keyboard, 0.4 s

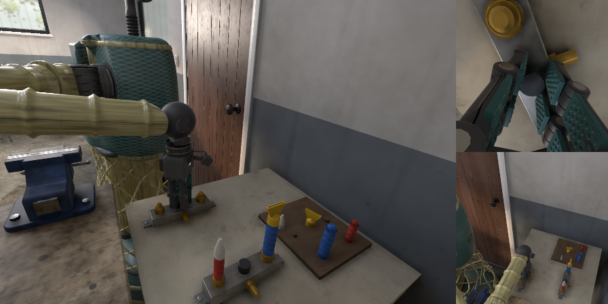R -113 383 500, 0 100 0, -15 0 -99, 21. Base. Camera 434, 2 41 91, 100 -5 0

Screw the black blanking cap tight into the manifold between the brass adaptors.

> e43 x21
